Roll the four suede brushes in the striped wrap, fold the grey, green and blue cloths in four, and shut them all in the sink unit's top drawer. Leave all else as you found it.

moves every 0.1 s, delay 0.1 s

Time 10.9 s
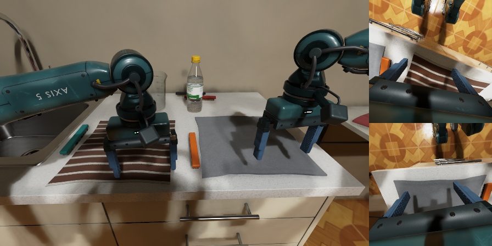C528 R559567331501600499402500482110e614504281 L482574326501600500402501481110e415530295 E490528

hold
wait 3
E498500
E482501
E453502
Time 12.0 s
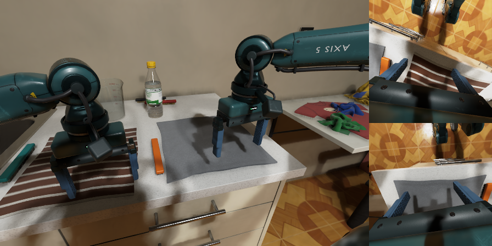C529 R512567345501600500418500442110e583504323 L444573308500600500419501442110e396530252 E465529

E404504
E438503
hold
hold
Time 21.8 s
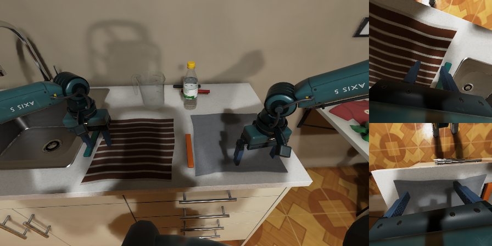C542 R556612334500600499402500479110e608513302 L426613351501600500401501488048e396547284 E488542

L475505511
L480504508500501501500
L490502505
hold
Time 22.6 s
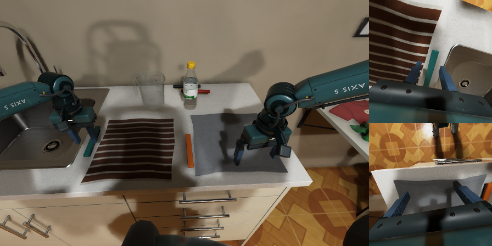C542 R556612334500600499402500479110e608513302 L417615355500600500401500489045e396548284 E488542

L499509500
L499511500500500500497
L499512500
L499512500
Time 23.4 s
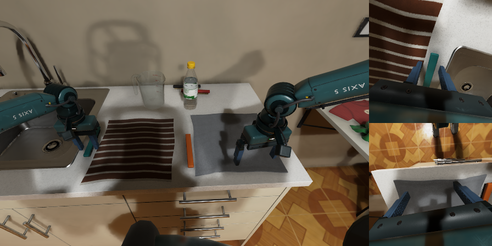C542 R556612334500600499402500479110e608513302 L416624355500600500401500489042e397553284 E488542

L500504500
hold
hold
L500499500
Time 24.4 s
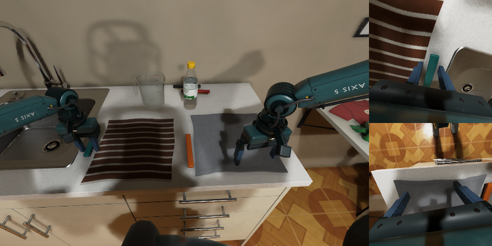C542 R556612334500600499402500479110e608513302 L416626355500600500401500489035e397553284 E488542

L500500500500500500496
L500500500500500500496
L500500500500500500496
L500500500500500500496
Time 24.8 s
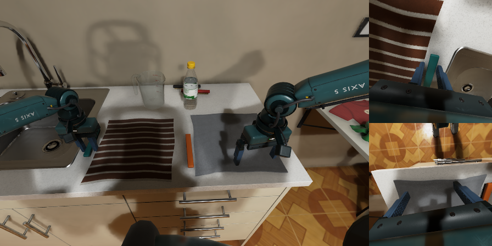C542 R556612334500600499402500479110e608513302 L416626355500600500401500489027e397553284 E488542

L500500500500500500496
L500500500500500500496
L500500500500500500496
L500500500500500500496
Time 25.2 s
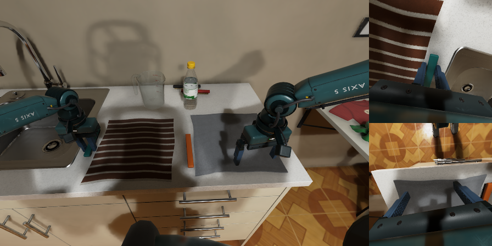C542 R556612334500600499402500479110e608513302 L416626355500600500401500489020e397553284 E488542

L500500500500500500496
hold
L500500500500500500496
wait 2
L501494500
L503488500
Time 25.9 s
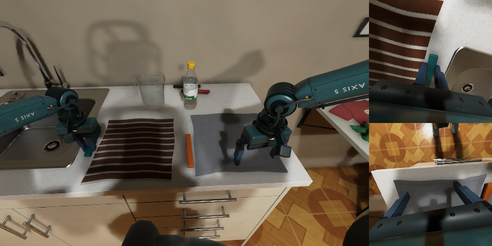C542 R556612334500600499402500479110e608513302 L417625354500600500401500489019e397553284 E488542

L504483500
L505482500
L505484501
L505489500
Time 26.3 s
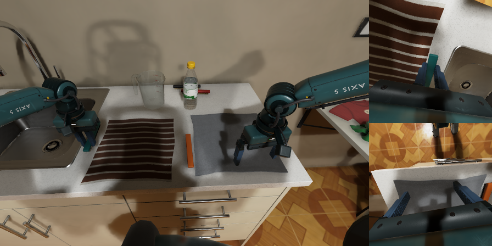C542 R556612334500600499402500479110e608513302 L418617355500600500401500489019e397549285 E488542

L507492500500498500500
L509495501500496500500
L510496501500493500500
L510497501500490500500
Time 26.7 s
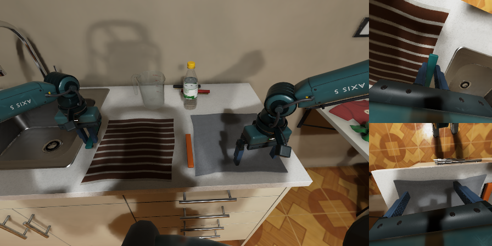C542 R556612334500600499402500479110e608513302 L423615355500600500402500481019e398548285 E488542

L511497501500487500500e504495503
L513497502500486500500
L514497502500484500500
L514498501500483500500
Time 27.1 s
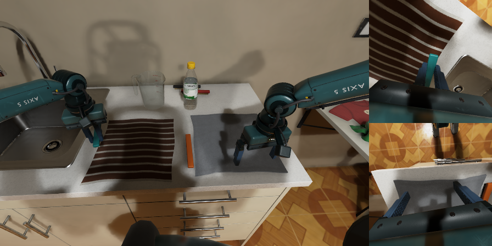C542 R556613334500600499402500479110e608513302 L428614356500600500408500462019e400547287 E488542

L514498501500482500500
L515498502501482500500
L515498502501482500500
L515498502500481500500
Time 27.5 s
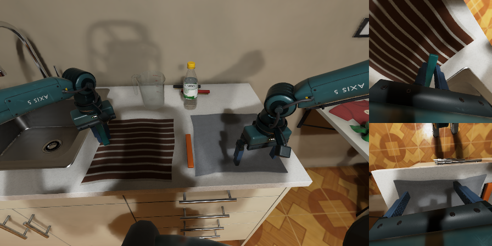C542 R556613334500600499402500479110e608513302 L435613356500600500424500435019e403547289 E488542

L515499502500482500500
L515500501500483500500
L514500501500484500500
L515500501500484500500
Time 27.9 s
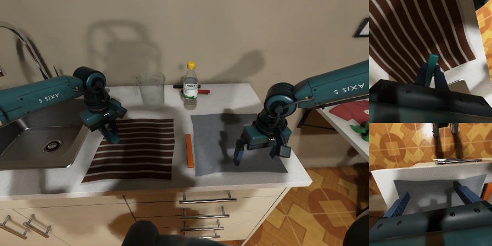C542 R556613334500600499402500479110e608513302 L442613357500600500444500417019e406547292 E488542

L516502501500484500500
L517503501500483500500
L517503502500482500500
L518504502501481500500
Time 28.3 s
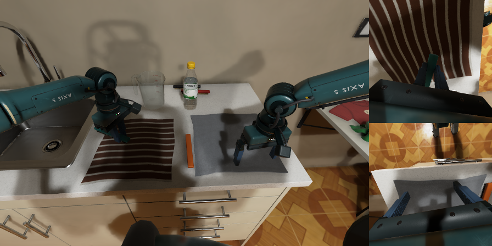C542 R556613334500600499402500479110e608513302 L448614358500600500464500407019e411548294 E488542

L519505501501482500500
L518505500500483500500
L516505501500484500500
L515506501500486500500
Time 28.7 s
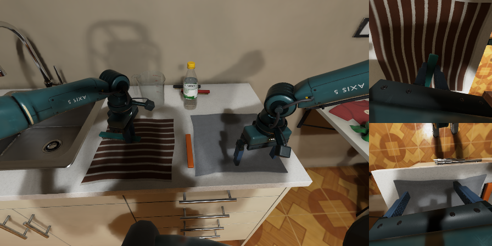C542 R556613334500600499402500479110e608513302 L457616359500600500494500400019e416549296 E488542

L513506500500489500500
L510506500500492500500
L508506501500495500500
L505506501500497500500
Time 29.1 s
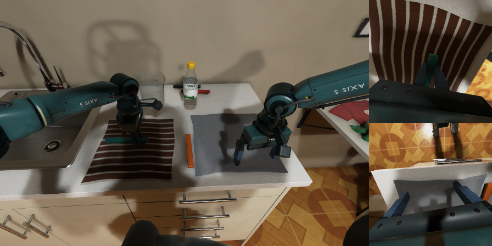C542 R556613334500600499402500479110e608513302 L461619359500600500504500400019e420551298 E488542

L504508500
L503509500
L502509500
L501509500
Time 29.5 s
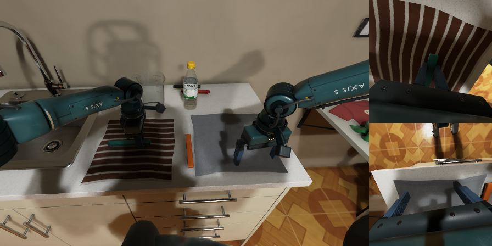C542 R556613334500600499402500479110e608513302 L462623359500600500505500400019e421553298 E488542

L501508500
L501506500
L501504500
hold
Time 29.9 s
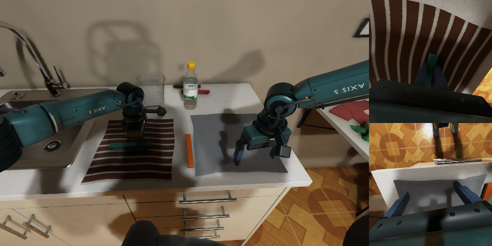C542 R556613334500600499402500479110e608513302 L463625359500600500505500400019e422554298 E488542

hold
hold
L500499500500500500517
hold
hold
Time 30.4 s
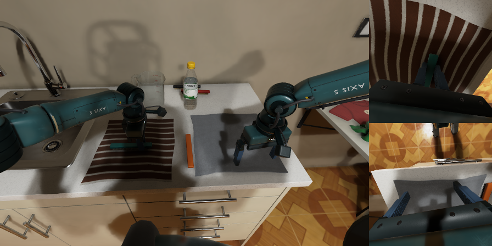C542 R556613334500600499402500479110e608513302 L463625359500600500505500400029e422554298 E488542

hold
hold
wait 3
L500494500
L501488500
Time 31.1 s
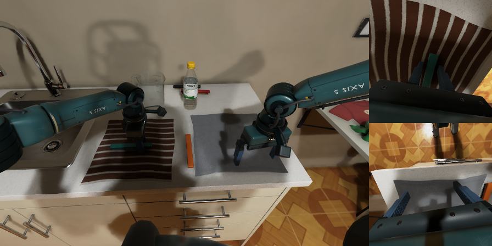C542 R556613334500600499402500479110e608513302 L463625359500600500505500400036e422554298 E488542

L501484500
L501483499
L501485499
L502490499500501500500
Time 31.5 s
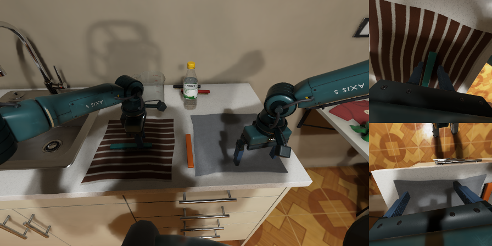C542 R556613334500600499402500479110e608513302 L463617359500600500505500400036e421550298 E488542

L504494499500503500500
L507495498500505500500
L509496496500508500500
L511497496500510500500
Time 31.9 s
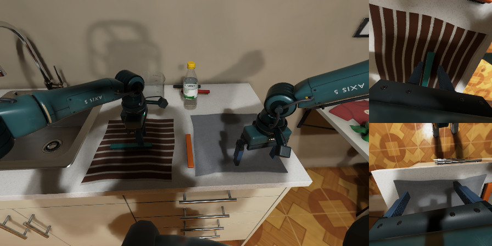C542 R556613334500600499402500479110e608513302 L466615358500600500499500400036e421549299 E488542

L513497495500513500500
L514497494500515500500
L515498493500516500500
L516498493500517500500
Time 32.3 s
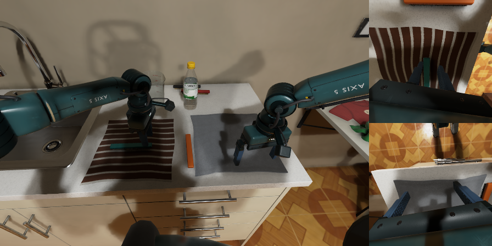C542 R556613334500600499402500479110e608513302 L471614356500600500479500402036e423548299 E488542

L517498493500518500500
L517498493499518500500
L517499492499518500500
L517499493500517500500
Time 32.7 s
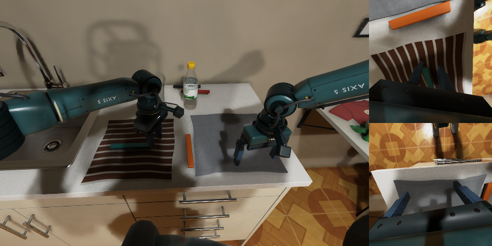C542 R556613334500600499402500479110e608513302 L479613352500600500453500412036e427548300 E488542

L516499493500517500500
L516500493500516500500
L516501493500515500500
L516501493500515500500
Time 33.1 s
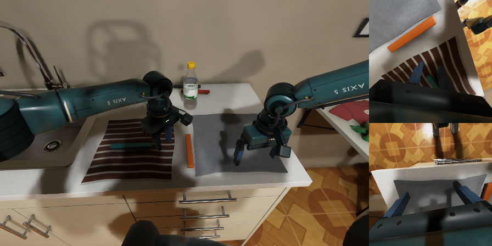C542 R556613334500600499402500479110e608513302 L486613349500600500432500427036e431548301 E488542

L516501493500516500500
L517502492500517499500
L518503492500517499500
L517503492500517500503
